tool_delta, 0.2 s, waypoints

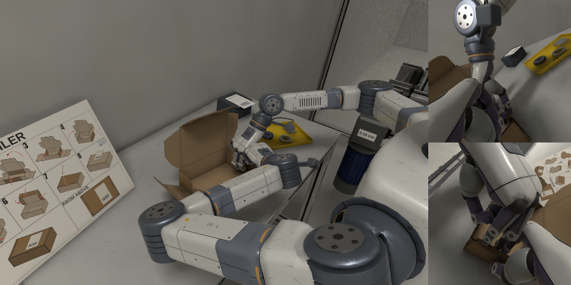R 147 633 775, 5 100 3, -78 5 -63, 8, tips 15 36 124, 24 59 125, 6 59 125, -10 42 58, -22 41 52. L 174 596 736, -11 90 42, 25 43 -86, 0, tips 21 -44 80, 17 -49 125, 6 -43 74, -10 -40 66, -22 -38 60. Base. Camera 675, 4 57 82, 100 -7 0

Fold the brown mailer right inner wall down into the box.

R498500502500500500492t503521491i498491497m500491495r500499502l500500501 L497506518496499500500t501499500i500504499m500500500r500500500l500500500 B500500500
